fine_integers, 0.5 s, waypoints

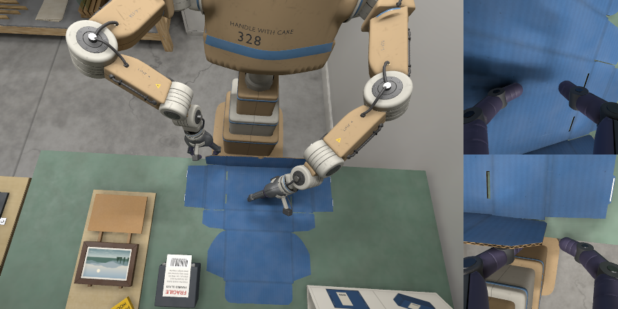R 393 -190 33, 20 16 -97, 6 -99 -15, 38, tips 0 -26 146, 0 29 146. L 533 3 30, 18 -47 -86, 29 -81 51, 40, tips 0 28 146, 0 -28 146. Base. Camera 623 -84 824, -29 -2 -96, -7 100 1
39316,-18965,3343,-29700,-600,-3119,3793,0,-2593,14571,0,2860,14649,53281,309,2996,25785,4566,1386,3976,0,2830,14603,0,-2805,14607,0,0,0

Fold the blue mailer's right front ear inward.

45348,-16621,4869,-29350,205,-3072,4037,0,-2874,14563,0,2830,14622,52992,501,2175,25845,4547,1334,6902,0,2852,14608,0,-5701,14721,33,-28,2
